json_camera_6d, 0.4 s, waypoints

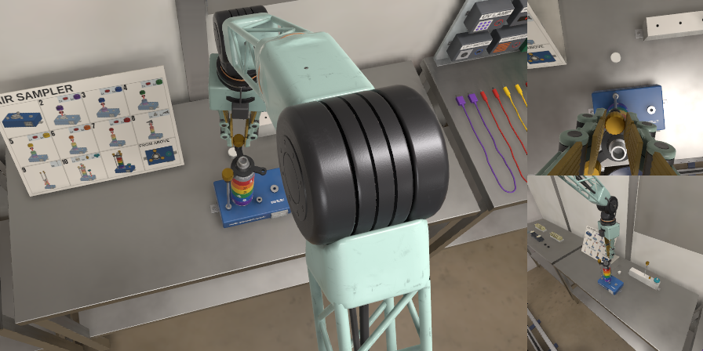R -56 -90 1138, -6 43 90, 100 2 6, 26. Base. Camera 2151, 5 -42 -91
{"arm": {"position": [-0.056, -0.090, 1.138], "rotation": [-0.004, -0.905, 0.426, 0.998, 0.023, 0.058], "gripper": 0.026}, "base": [0.000, 0.000, 0.000]}

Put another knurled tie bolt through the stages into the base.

{"arm": {"position": [-0.057, -0.084, 1.149], "rotation": [-0.004, -0.905, 0.425, 0.998, 0.023, 0.058], "gripper": 0.012}, "base": [0.000, 0.000, 0.000]}
